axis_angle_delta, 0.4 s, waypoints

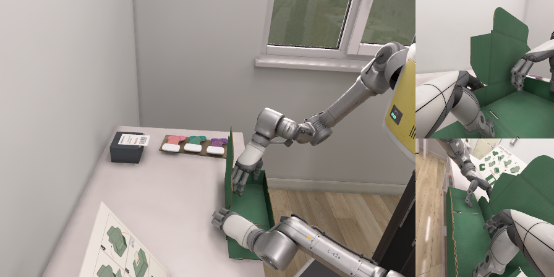R 547 -40 859, -2 -2 -100, 68 73 -3, 87, tips 10 -1 134, 25 102 135, 6 103 135, -11 103 131. L 602 109 828, 0 -72 -70, -90 31 -32, 63, tips 13 -15 130, 24 -94 135, 6 -94 135, -11 -95 131. Base. Camera 721 858 1598, -2 -85 -53, -100 -1 6

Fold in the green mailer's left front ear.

right position: -0.1 0.1 -5.3; rotation: 0.40 -0.91 -0.14 0.2; gripper: 8.6; thumb: 0.0 0.0 0.0; index: 0.0 0.0 0.0; middle: 0.0 0.0 0.0; ring: -0.1 0.0 0.1
left position: 0.0 0.1 0.2; rotation: -0.25 -0.95 -0.18 1.1; gripper: 8.0; thumb: -0.3 1.7 0.1; index: 0.0 0.0 0.0; middle: 0.0 0.0 0.0; ring: 0.0 0.0 0.0
base: 0.0 0.0 0.0
